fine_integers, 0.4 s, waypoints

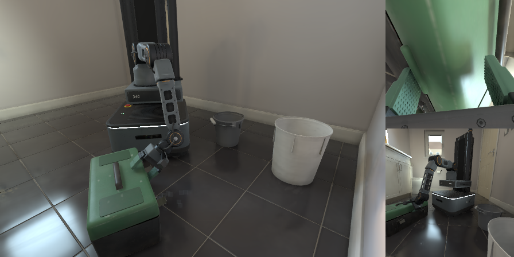R 550 7 170, 26 -75 -61, 20 -57 79, 82. Camera 1211 161 637, -91 8 -41, 9 100 -2
55024,660,16976,21986,3723,1885,8200

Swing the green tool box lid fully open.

55720,-1046,21619,24190,4101,1458,8100
